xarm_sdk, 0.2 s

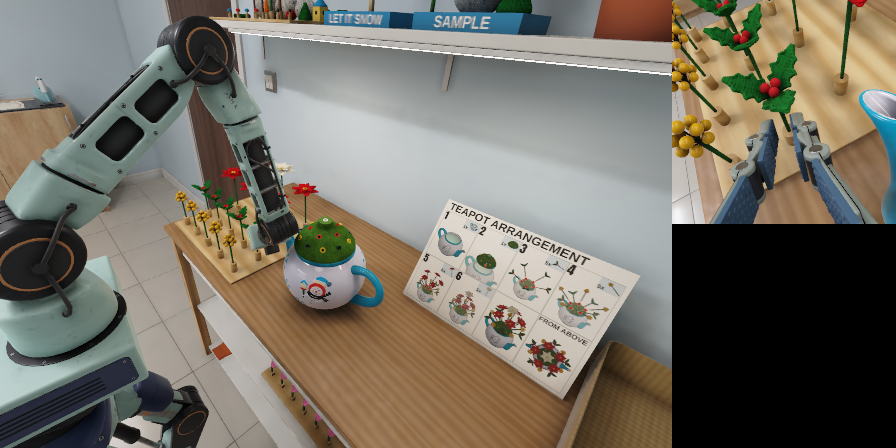R 451 230 104, 14 76 -64, 98 -18 0, 17. Base. Camera 136 -513 666, 54 65 -53, 78 -62 4
arm.set_servo_cartesian([451.3, 230.1, 103.7, 179.6, -50.2, 80.0])
arm.set_gripper_position(104)
base.move(0.0, 0.0, 0.0)

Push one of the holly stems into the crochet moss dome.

arm.set_servo_cartesian([452.4, 235.7, 99.7, 179.6, -50.2, 79.9])
base.move(0.0, -0.2, 0.0)
